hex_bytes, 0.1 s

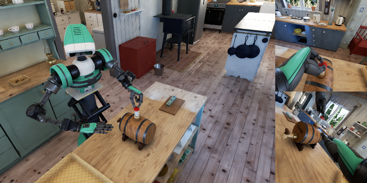R -273 856 805, 48 88 4, 88 -48 6, 28, tips 55 104 74, 27 141 100, 5 153 102, -18 145 97, -40 123 85. L -34 713 909, -5 77 -64, -100 1 9, 1, tips 18 -36 124, 17 -60 125, 6 -43 74, -10 -40 66, -22 -39 60. Base. Camera 1809, -2 55 83, 100 4 0

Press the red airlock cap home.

800800800800800800B488008008008008008008008008008008008008008008007F68017FF800800800EEA7ED80E801800800800800800800800800800800800800800800800
